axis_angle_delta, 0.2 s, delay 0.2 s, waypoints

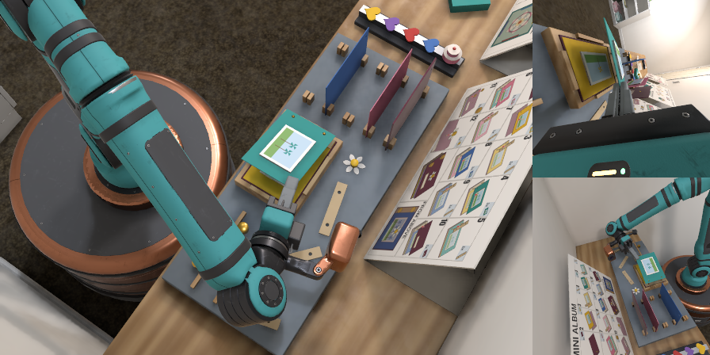R 507 -184 128, 12 95 -30, 13 28 95, 0. Base. Camera 584 -568 1140, -11 36 -93, 98 17 -5

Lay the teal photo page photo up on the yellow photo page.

position: 0.0 0.0 -1.8; rotation: -0.34 -0.74 -0.58 0.9; gripper: 0.0
base: 0.0 0.0 0.0
